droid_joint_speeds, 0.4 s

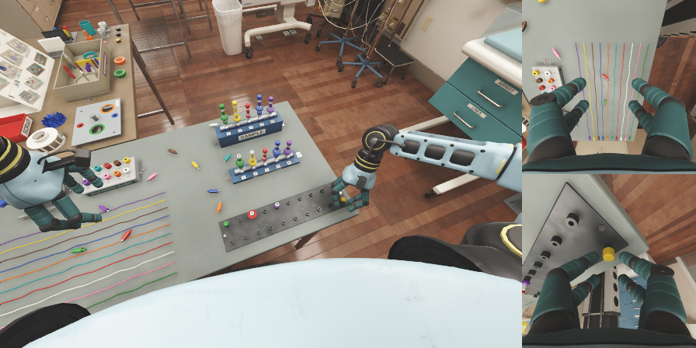R joints 56 79 -86 111 -83 77 -30, 294 -309 38, -38 23 -90, -52 -85 0, 26, tips 19 -21 131, 19 21 131, -19 21 131, -19 -21 131. L joints 81 91 -67 139 -79 99 -121, 314 303 253, 0 0 -100, -98 -19 0, 61, tips 18 38 131, 19 -39 131, -19 -38 131, -19 38 131. Torso joints 776. Base. Head -10 60. Camera 118 -12 609, 49 -9 -87, -17 -99 0

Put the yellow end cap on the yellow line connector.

[0.00, -0.02, 0.00, -0.01, 0.00, 0.00, 0.00, 0.83, 0.000, 0.012, 0.000, 0.000, -0.013, -0.001, 0.000, -0.009, 0.000, 0.000, 0.010, 0.000, 0.00, 0.00, 0.00, 0.00, 0.00, 0.00, 0.00, 0.46, 0.000, 0.000, 0.000, 0.000, 0.000, 0.000, 0.000, 0.000, 0.000, 0.000, 0.000, 0.000, 0.000, 0.000, 0.000, 0.000, 0.00, 0.00]
